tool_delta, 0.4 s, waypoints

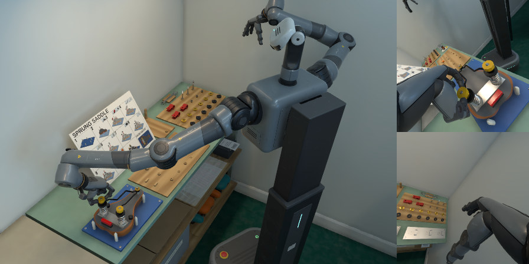R 300 787 1778, 0 100 0, -54 0 84, 96, tips 17 -13 122, 29 106 123, 6 107 125, -18 107 121. L -349 1154 1015, 0 100 -1, -69 -1 -72, 11, tips 17 -27 108, 26 -66 108, 6 -44 65, -13 -41 58. Base. Camera 1287, 2 62 79, 100 -3 0

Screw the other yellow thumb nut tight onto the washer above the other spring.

R500500500 L500500500500500500507t500504500i500496500m500500501r500500500 B500500500
